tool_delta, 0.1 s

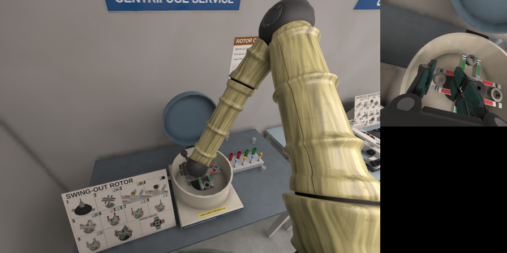R -15 658 485, -17 82 55, 96 2 27, 42. Base. Camera 855, 0 62 79, 100 0 0

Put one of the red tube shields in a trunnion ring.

R530524474501494498500 B500500500
